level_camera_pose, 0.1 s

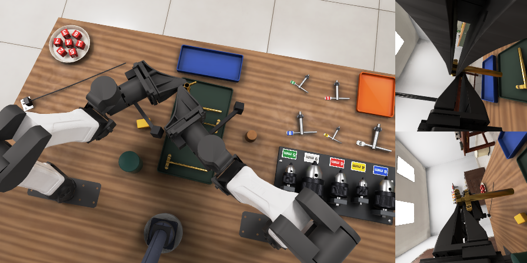R -39 766 268, -61 5 79, 0 100 -6, 8. L -41 783 291, 87 4 50, 0 100 -8, 8. Camera 943, 0 98 21, 100 0 0
R490691317439505579500600494008 L490696323587504550500600492008

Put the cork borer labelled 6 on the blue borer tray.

R490693317440505580500600494000 L490696323586504550500600492000
